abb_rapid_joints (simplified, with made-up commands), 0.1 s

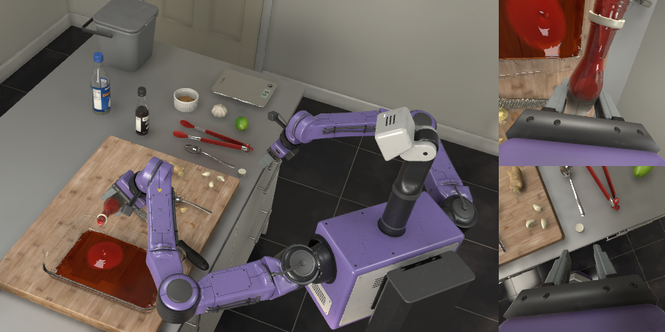R joints 106 16 82 91 -72 -78 -112, 551 66 118, 39 25 -88, 54 -84 0, 44. L joints 117 93 75 109 -91 -100 -4, 497 570 143, 43 45 -78, 60 50 62, 48. Torso joints 732. Camera -652 851 1403, 63 -38 -68, -42 -90 11
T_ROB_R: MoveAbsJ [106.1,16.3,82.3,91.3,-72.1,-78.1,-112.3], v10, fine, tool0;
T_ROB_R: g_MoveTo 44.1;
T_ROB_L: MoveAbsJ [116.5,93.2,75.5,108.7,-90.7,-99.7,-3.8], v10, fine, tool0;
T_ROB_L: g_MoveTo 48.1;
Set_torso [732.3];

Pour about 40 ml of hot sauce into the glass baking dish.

T_ROB_R: MoveAbsJ [106.1,16.3,82.3,91.4,-72.1,-78.1,-112.3], v10, fine, tool0;
T_ROB_L: MoveAbsJ [116.5,86.1,75.2,104.9,-93.4,-107.0,-13.1], v300, fine, tool0;
T_ROB_L: g_MoveTo 38.0;
